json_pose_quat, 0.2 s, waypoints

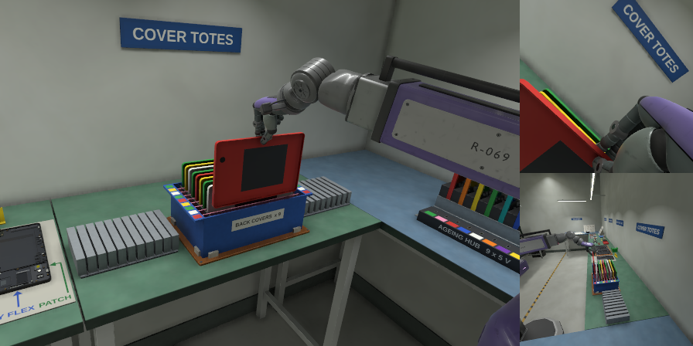R 712 105 290, 28 -14 -95, 96 -2 28, 0, tips 15 40 121, 23 53 121, 6 53 122, -8 29 64, -17 31 56. Base. Camera 51 597 539, 74 -55 -38, -57 -82 9
{"arm": {"position": [0.712, 0.105, 0.290], "rotation": [0.149, 0.713, 0.683, 0.051], "gripper": 0.000, "thumb": [0.015, 0.040, 0.121], "index": [0.023, 0.053, 0.121], "middle": [0.006, 0.053, 0.122], "ring": [-0.008, 0.029, 0.064], "little": [-0.017, 0.031, 0.056]}, "base": [0.000, 0.000, 0.000]}

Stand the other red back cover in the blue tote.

{"arm": {"position": [0.712, 0.105, 0.274], "thumb": [0.016, 0.055, 0.115], "index": [0.022, 0.046, 0.119], "middle": [0.005, 0.046, 0.119], "ring": [-0.008, 0.029, 0.063], "little": [-0.017, 0.031, 0.057]}}
